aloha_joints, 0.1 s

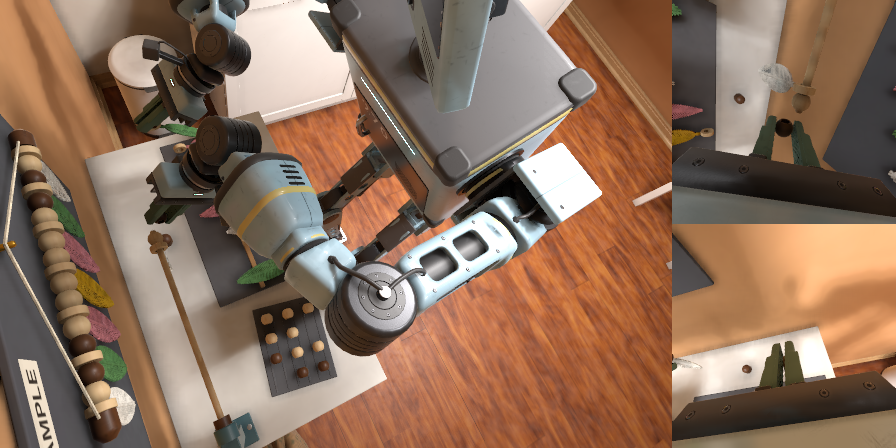R joints 138 55 -118 137 -139 75 -81, 506 -241 213, 77 -7 -63, -10 -100 -2, 5. L joints 124 7 -97 96 -118 80 -2, 553 -56 217, 62 -5 -78, 78 -8 62, 23. Torso joints 436. Base. Camera 549 265 919, -34 -22 -92, -84 51 19
[2.172, 0.115, -1.694, 1.674, -2.067, 1.403, -0.035, 0.21, 2.401, 0.967, -2.064, 2.392, -2.428, 1.306, -1.421, 0.05, 0.436, 0.000, 0.000, 0.000]

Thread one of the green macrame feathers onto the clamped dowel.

[2.170, 0.119, -1.701, 1.638, -2.082, 1.382, -0.066, 0.00, 2.401, 0.979, -2.068, 2.394, -2.446, 1.296, -1.432, 0.00, 0.436, 0.000, 0.000, 0.000]
